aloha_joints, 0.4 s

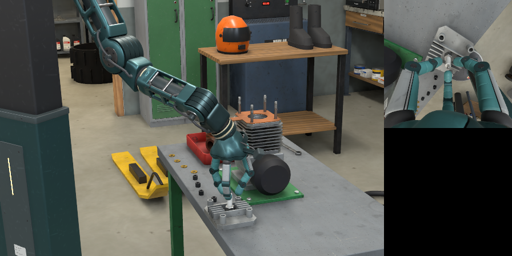R joints 91 24 51 38 -55 111, 129 -461 74, 0 0 -100, -78 63 0, 27, tips 0 -22 153, 19 11 152, -19 11 153. Torso joints 828. Base. Camera -1030 -1163 664, 78 55 -30, 57 -82 -3
[1.586, 0.424, 0.886, 0.671, -0.953, 1.939, 0.18, 0.000, -0.022, 0.153, 0.019, 0.011, 0.152, -0.019, 0.011, 0.153, 0.828, 0.000, 0.000, 0.000]

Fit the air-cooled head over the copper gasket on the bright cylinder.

[1.587, 0.458, 0.761, 0.717, -0.882, 1.863, 0.18, 0.000, -0.023, 0.153, 0.018, 0.011, 0.152, -0.019, 0.011, 0.153, 0.828, 0.000, 0.000, 0.000]
